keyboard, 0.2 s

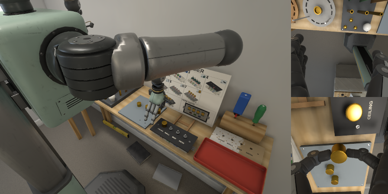R 38 582 611, 1 100 0, -64 1 -77, 23, tips 0 -23 128, 23 87 141, 0 18 130, -23 84 142. L -387 304 914, 0 100 0, 77 0 -64, 126, tips 0 76 145, 23 -74 147, 0 -74 147, -23 -74 147. Base. Camera 654, -4 61 79, 100 6 0

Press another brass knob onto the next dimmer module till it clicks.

R> d26 s40 x15 index 0 -2 1 ring 0 -3 1
